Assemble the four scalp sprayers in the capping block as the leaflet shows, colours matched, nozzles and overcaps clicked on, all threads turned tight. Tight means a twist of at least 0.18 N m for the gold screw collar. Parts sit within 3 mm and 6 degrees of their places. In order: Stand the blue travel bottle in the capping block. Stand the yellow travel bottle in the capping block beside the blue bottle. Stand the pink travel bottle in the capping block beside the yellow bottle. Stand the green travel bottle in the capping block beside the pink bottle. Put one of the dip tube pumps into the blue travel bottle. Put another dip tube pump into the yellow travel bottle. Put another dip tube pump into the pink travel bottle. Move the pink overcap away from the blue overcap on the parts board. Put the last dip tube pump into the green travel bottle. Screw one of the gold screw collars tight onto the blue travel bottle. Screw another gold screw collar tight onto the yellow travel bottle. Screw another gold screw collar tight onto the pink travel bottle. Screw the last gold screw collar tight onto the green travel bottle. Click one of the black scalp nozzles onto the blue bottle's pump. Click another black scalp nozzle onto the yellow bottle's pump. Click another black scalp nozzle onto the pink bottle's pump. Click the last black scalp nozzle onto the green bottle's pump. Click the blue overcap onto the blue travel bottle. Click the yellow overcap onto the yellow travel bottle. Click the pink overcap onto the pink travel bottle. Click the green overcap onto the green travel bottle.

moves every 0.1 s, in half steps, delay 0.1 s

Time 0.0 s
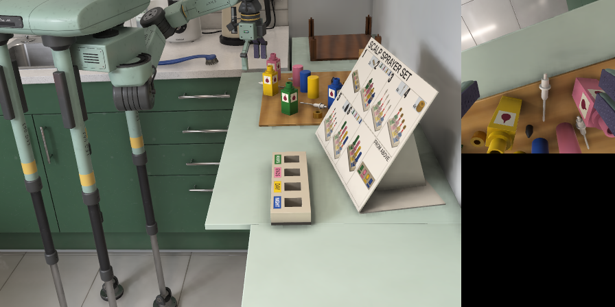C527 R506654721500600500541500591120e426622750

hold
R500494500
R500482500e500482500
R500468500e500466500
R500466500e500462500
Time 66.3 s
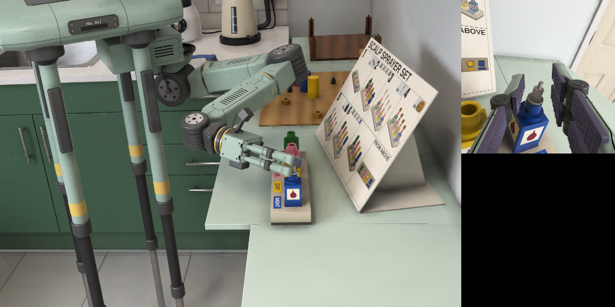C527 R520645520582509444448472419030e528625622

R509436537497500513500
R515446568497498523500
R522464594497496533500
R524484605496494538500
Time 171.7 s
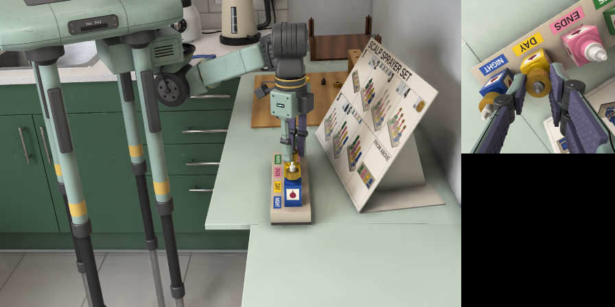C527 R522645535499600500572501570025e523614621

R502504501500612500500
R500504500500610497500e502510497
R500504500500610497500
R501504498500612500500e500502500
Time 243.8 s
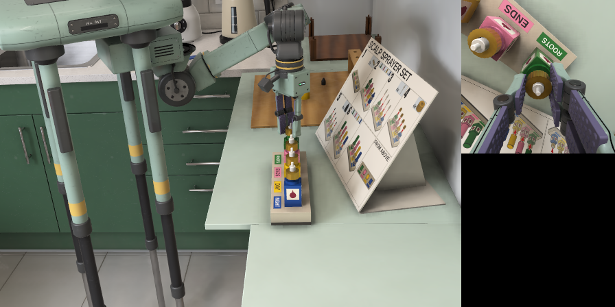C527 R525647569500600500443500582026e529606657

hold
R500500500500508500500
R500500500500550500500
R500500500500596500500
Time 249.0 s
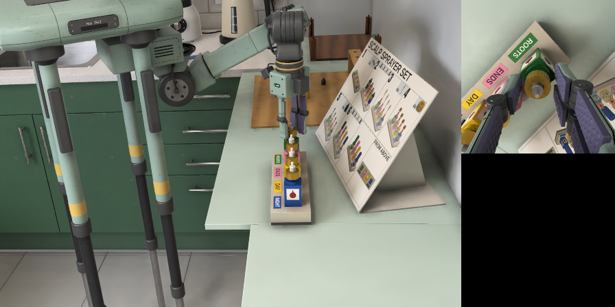C527 R525647569500600500558500581037e529606657

R500500500500376500500
R500500500499378502500e501504498
R500500500500374500500e500502500
R500500500500386500463e504510498
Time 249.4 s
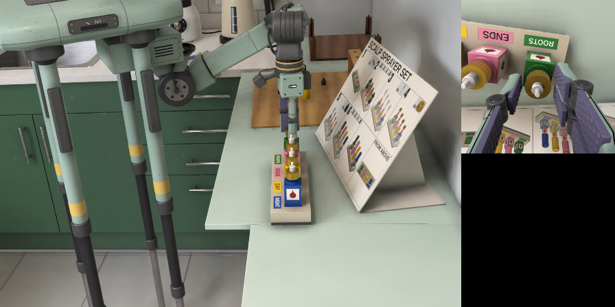C527 R525647569500600500472500596037e529606657

R500500500500426500500
hold
R500500500500494500500
hold
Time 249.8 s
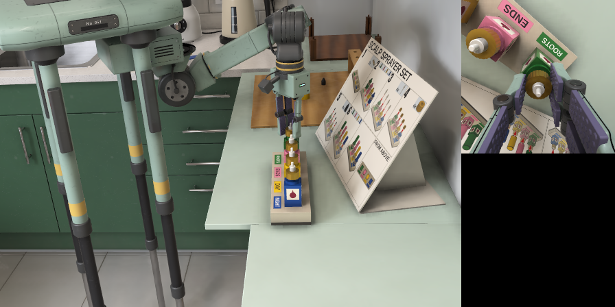C527 R525647569500600500443500582026e529607657

hold
hold
hold
R500500500500508500500
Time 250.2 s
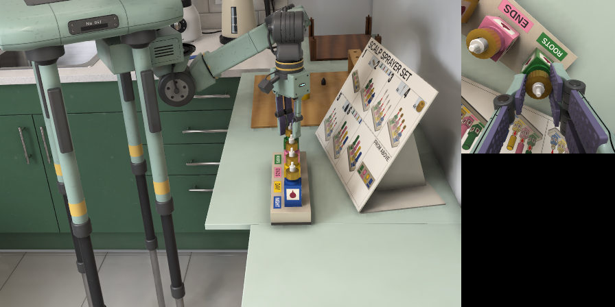C527 R525647569500600500443500582025e529607657

R500500500500550500500
R500500500500596500500
R500500500500618500500e517540488
R500500500500622500500
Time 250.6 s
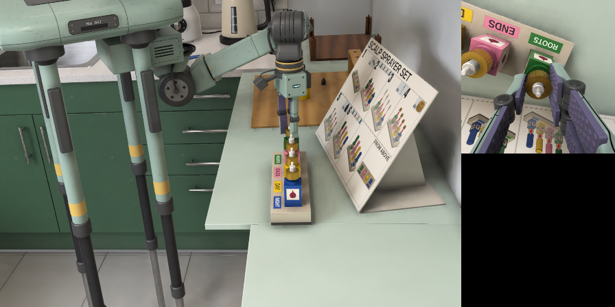C527 R525647569500600500495500600025e532613656

R500500500500626500500e504510495
R500502500500624500500e501504496
R500500500500624500500e498496499
R500500500500624500500e501504498
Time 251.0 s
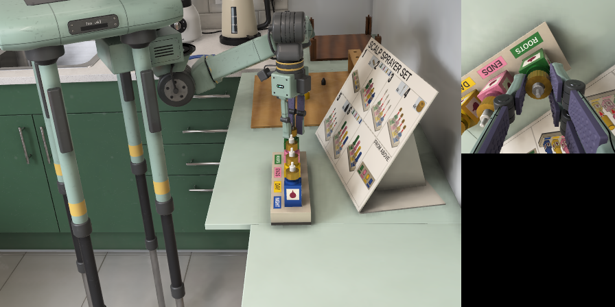C527 R525647569500600500575500566025e533615655

R500500500500626500500e499496502
R500500500500624500500e501502498
R500500500500624500500e499496502
R500500500500626500500e500500500
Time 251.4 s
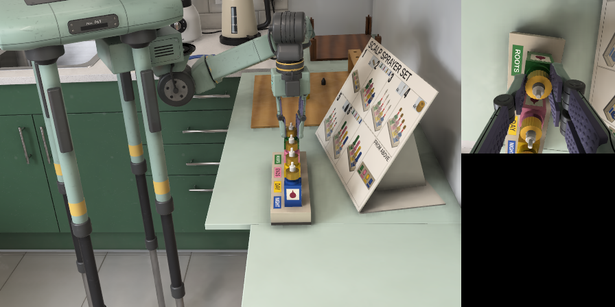C527 R525648569499600500598501482025e533615655

R500500500498624499500e498494503
R500500500498624499500e500502500
R500500500500624500500e501504498
R500500500500624500500e501502498
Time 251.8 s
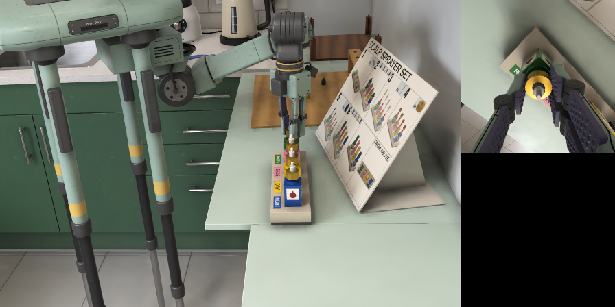C527 R525648569500600500547500412025e533615655

R500500500500626500500e500498500
R500500500498624499500e499498502
R500500500498624499500e499498502
R500500500500624500500e499498502
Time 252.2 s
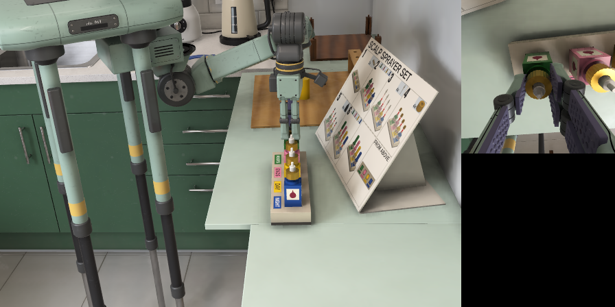C527 R525648569500600500460500408025e533615655

R500500500500624500500e502506497
R500500500500616500500e500498500
R500500500500576500500
R500500500500528500500
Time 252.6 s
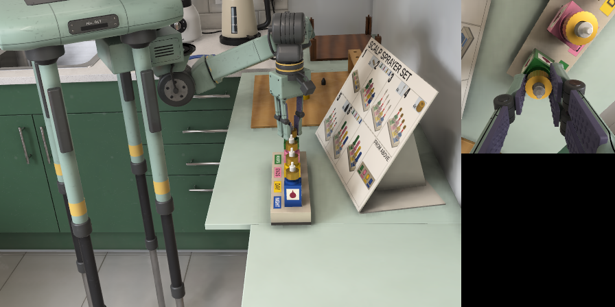C527 R525648569500600500408500461025e533615655

hold
hold
R500500500500500500511
hold
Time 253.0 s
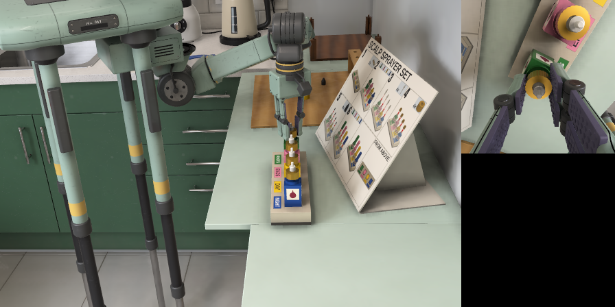C527 R525648569500600500407500463025e533615655

hold
hold
hold
hold
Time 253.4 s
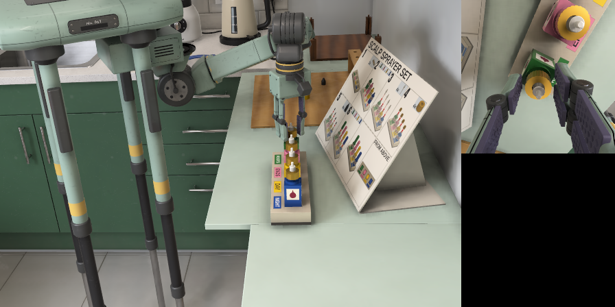C527 R525648569500600500407500463037e533615655

R500500500500492500500e496492505
R500500500500450500500e491478508
R500498500500404500500
R500498500500380500500e484460513
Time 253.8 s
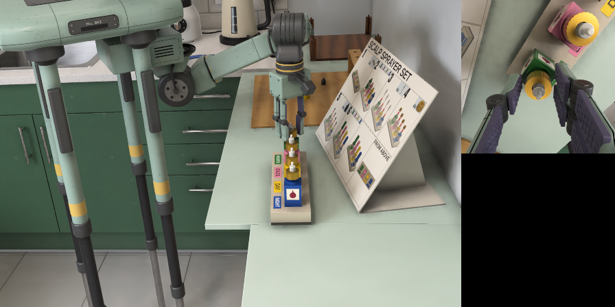C527 R525648569500600500426500433037e531612656

R500500500500378500500
R500500500500376500500e492480507
R500500500500374500500e498494503
R500500500500374500500e500502500
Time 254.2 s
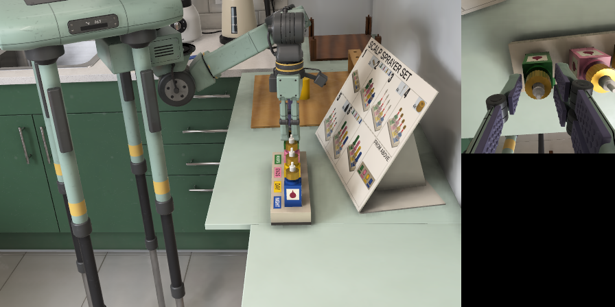C527 R525648569500600500505500400037e530607657

R500500500500376500500
R500500500500376500500e499498502
R500498500500376500500e503504500
R500500500500374500500e501502498
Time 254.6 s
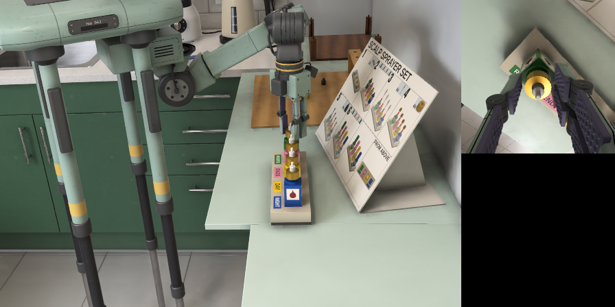C527 R525648569500600500574500433037e529606658

R500500500500376500500e501504498
R500500500500374500500
R500500500500376500500e501502498
R500500500500374500500
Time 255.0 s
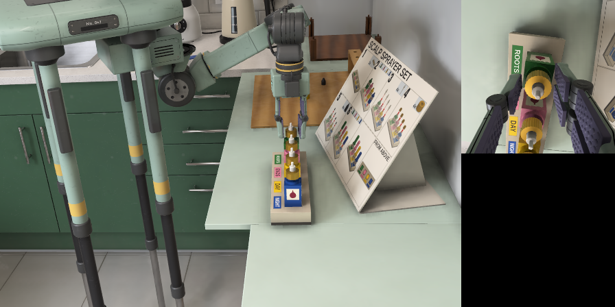C527 R525648569500600500599500516037e529606658

R500502500500376500500e503504500
R500500500500376500500e503506500
R500500500499376502500e503506500
R500500500500376500500e501504498
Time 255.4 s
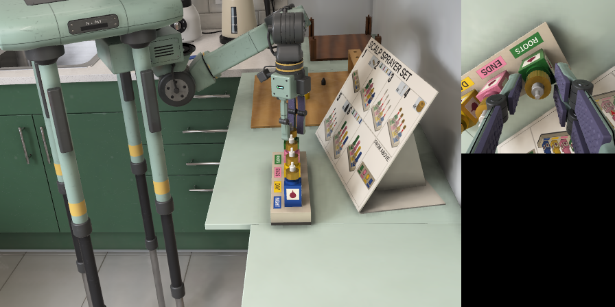C527 R525648569500600500540500592037e529607658

R500500500500374500500
R500500500500374500500e500500500
R500498500500382500463
R500500500500424500500
